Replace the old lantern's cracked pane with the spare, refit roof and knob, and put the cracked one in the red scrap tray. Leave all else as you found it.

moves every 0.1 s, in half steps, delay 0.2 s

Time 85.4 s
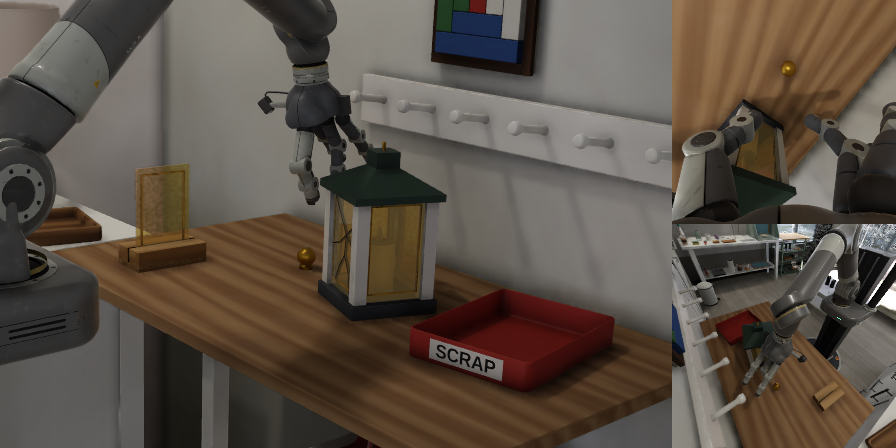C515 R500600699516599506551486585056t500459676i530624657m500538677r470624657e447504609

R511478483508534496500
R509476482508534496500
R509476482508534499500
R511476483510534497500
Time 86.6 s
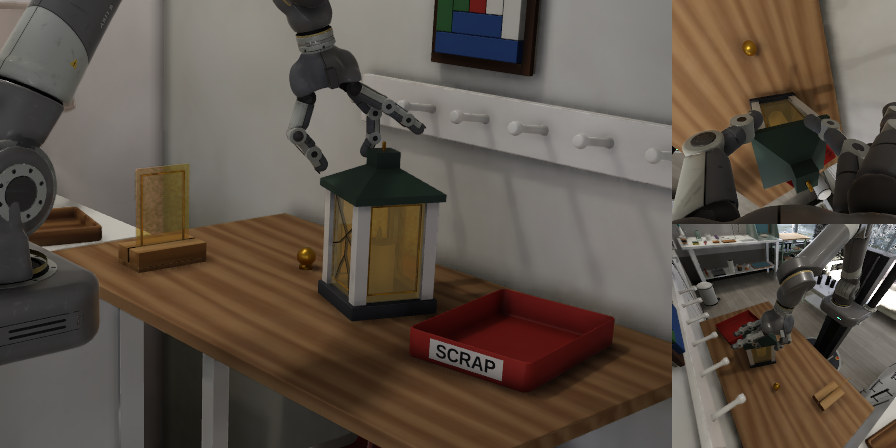C515 R507584687528595511594471518056t500459676i530624657m500538677r470624657e436492599

R509478482513534500500
R509476482513532500500e492488481
R512476481513532500500
R512476481513534500500
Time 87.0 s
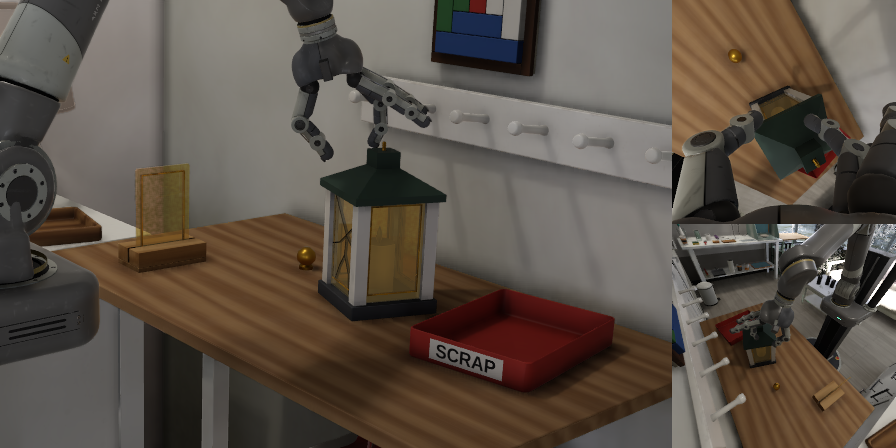C515 R510578683531594513595470490056t500459676i530624657m500538677r470624657e433489596

R511478483513534500500
R511476483514532498500
R511476483514532498500
R509476482514532501500
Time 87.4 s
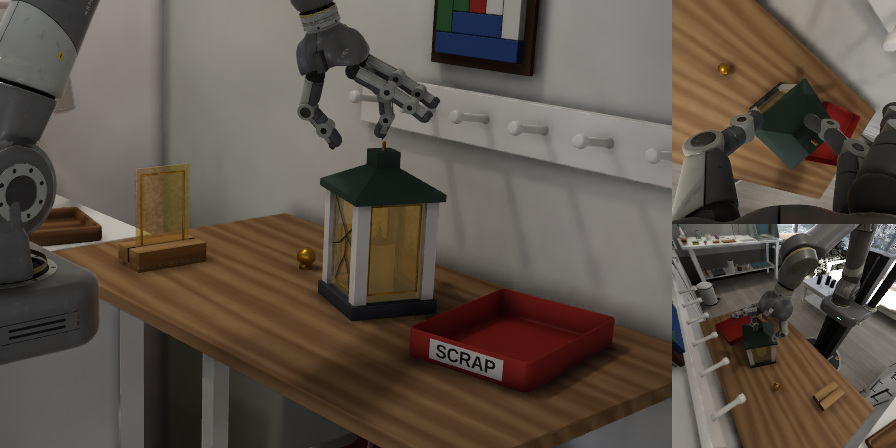C515 R513573679535593514588472462056t500459676i530624657m500538677r470624657e430487592

R510476485516532500500
R512476481516532500500
R510476480516532500500
R512478481516532500500
